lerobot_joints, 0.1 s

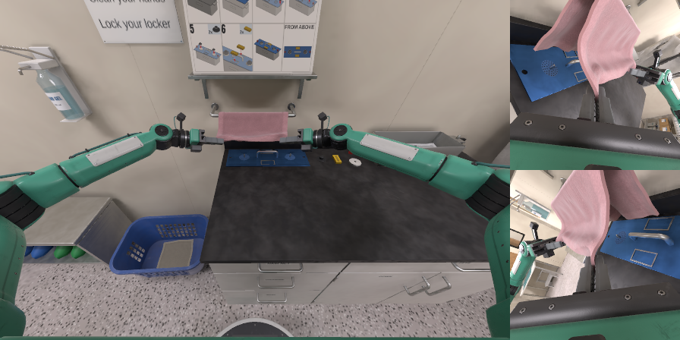R joints 83 46 -89 89 141 -27 -15, 732 -113 171, 40 86 -32, 56 -50 -66, 3. L joints 77 48 -80 87 136 -33 -15, 732 143 167, 38 -87 -32, -56 -50 66, 4. Torso joints 590. Base. Head 0 41. Camera 140 0 538, 75 0 -66, 0 -100 0
{"right_j1.pos": 83.2, "right_j2.pos": 46.4, "right_j3.pos": -88.7, "right_j4.pos": 88.5, "right_j5.pos": 140.5, "right_j6.pos": -26.8, "right_j7.pos": -15.4, "right_grip.pos": 3, "left_j1.pos": 77.3, "left_j2.pos": 48.3, "left_j3.pos": -80.2, "left_j4.pos": 87.2, "left_j5.pos": 135.7, "left_j6.pos": -33.3, "left_j7.pos": -14.5, "left_grip.pos": 3, "t1.pos": 589.7, "forward.pos": 0.0, "left.pos": 0.0, "turn_left.pos": 0.0, "pan.pos": 0.1, "tilt.pos": 41.3}

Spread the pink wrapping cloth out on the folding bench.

{"right_j1.pos": 85.4, "right_j2.pos": 47.4, "right_j3.pos": -88.3, "right_j4.pos": 89.9, "right_j5.pos": 139.9, "right_j6.pos": -30.6, "right_j7.pos": -4.8, "right_grip.pos": 5, "left_j1.pos": 81.6, "left_j2.pos": 49.8, "left_j3.pos": -83.3, "left_j4.pos": 89.1, "left_j5.pos": 138.7, "left_j6.pos": -35.1, "left_j7.pos": -6.0, "left_grip.pos": 5, "t1.pos": 591.9, "forward.pos": 0.0, "left.pos": 0.2, "turn_left.pos": 0.0, "pan.pos": 0.1, "tilt.pos": 41.3}
